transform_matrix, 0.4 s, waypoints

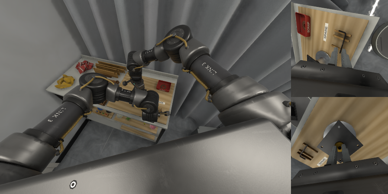R 577 -65 110, 0 0 -100, 91 41 0, 16. L 392 -141 93, 42 -27 -87, -75 43 -50, 13. Head -13 56. Camera 119 -18 714, 54 -13 -83, -23 -97 0
right matrix: -0.414 0.910 -0.002 0.577 0.910 0.414 -0.002 -0.065 -0.001 -0.003 -1.000 0.110; gripper: 0.016
left matrix: -0.505 -0.753 0.422 0.392 -0.863 0.428 -0.269 -0.141 0.022 -0.500 -0.866 0.093; gripper: 0.013
head: -0.228 0.979

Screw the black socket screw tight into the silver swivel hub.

right matrix: -0.808 0.589 -0.001 0.577 0.589 0.808 -0.001 -0.063 0.000 -0.001 -1.000 0.110; gripper: 0.000
left matrix: -0.521 -0.740 0.425 0.392 -0.854 0.451 -0.261 -0.141 0.002 -0.499 -0.866 0.069
head: -0.226 0.978
